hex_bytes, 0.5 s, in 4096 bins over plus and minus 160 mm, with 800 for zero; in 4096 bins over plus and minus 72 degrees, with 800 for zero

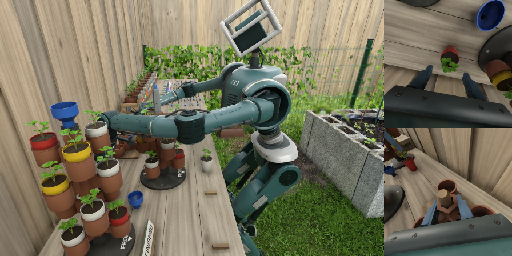R -367 532 1057, -39 54 -74, -88 -1 47, 40. L -344 482 694, -26 97 -1, 4 0 -100, 72. Base. Camera 611, -1 41 91, 100 2 0

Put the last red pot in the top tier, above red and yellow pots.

ADD80B629800800800B9680080080080080080057A800800800
